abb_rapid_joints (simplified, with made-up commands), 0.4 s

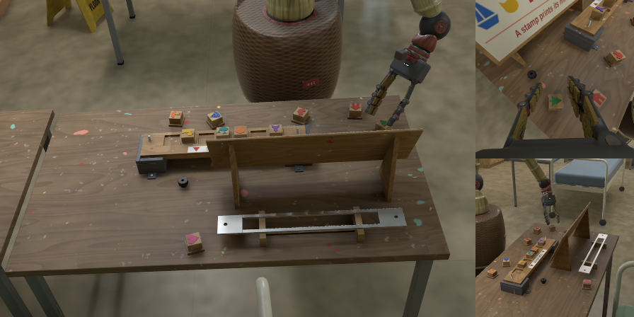R joints -29 3 69 75 -52 55 -40, 523 72 79, 21 -62 -76, -94 -33 1, 58. Torso joints 257. Base. Camera 1591 -682 1160, -69 20 -70, 35 94 -7
MoveAbsJ [-29.4,3.3,69.2,75.3,-52.1,54.7,-40.5], v10, fine, tool0;
g_MoveTo 57.6;
Set_torso [257.1];
Set_base [0.0,0.0,0.0];

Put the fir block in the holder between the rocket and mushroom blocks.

MoveAbsJ [-31.9,7.0,70.0,73.2,-51.7,53.9,-37.8], v100, fine, tool0;
g_MoveTo 41.6;
Set_base [0.1,-0.2,0.0];
